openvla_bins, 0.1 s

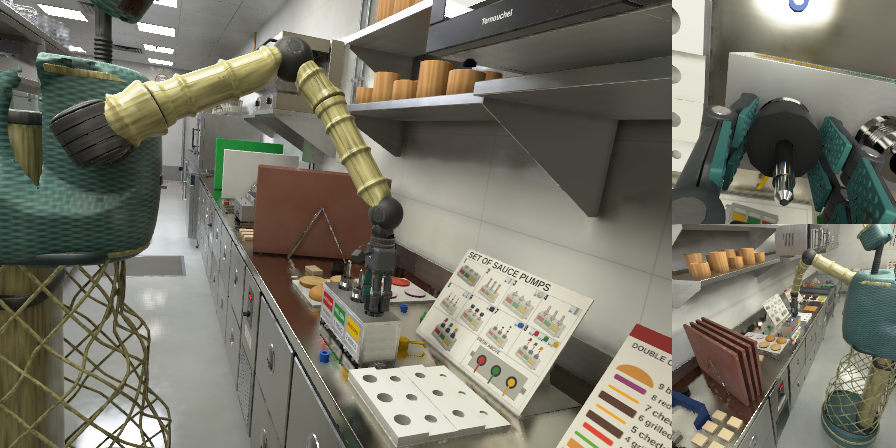R 102 199 1135, -10 98 19, -25 -21 95, 52. Base. Camera 544, 11 -98 -19

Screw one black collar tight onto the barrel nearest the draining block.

128 128 128 124 164 134 90 128 128 128
